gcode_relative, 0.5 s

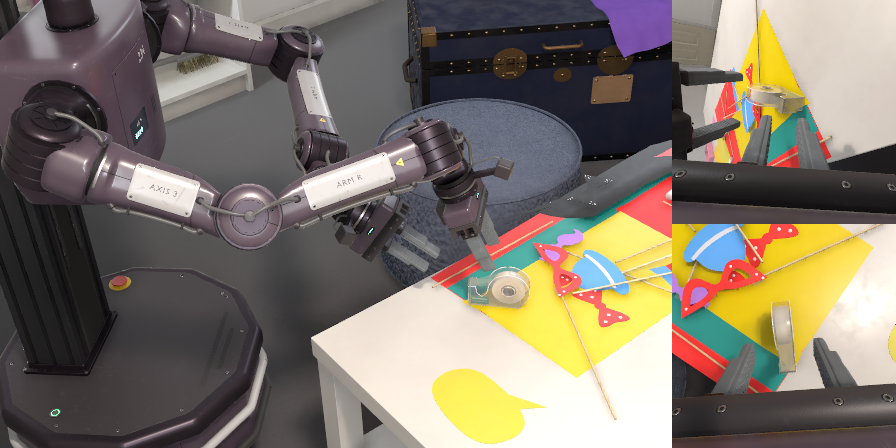R 696 -45 110, 40 -5 -91, -12 -99 0, 60. L 593 -37 89, 83 -14 -55, -55 1 -84, 25. Camera 660 -1261 1029, -14 81 -58, 99 12 -7

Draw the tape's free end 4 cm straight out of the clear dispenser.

T1 G91 G1 X23.1 Y-2.0 Z-45.8 A-0.4 B0.1 C1.8 S59.9
T2 G91 G1 X24.7 Y-4.1 Z-18.3 A0.2 B-0.4 C0.9 S24.7
